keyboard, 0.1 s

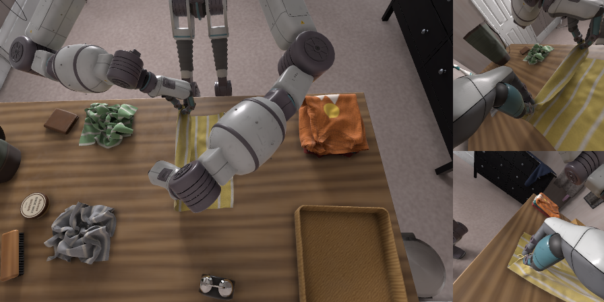R -201 755 521, 0 100 0, 100 0 2, 0, tips 21 47 153, 31 64 155, 3 60 154. L -194 719 217, -2 100 1, 91 2 -42, 0, tips 21 -48 154, 30 -63 154, 11 -63 156. Base. Camera 1641, -5 91 41, 100 6 0

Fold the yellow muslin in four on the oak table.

R> d5 f2 w1 L> d7 f3 w1 e1
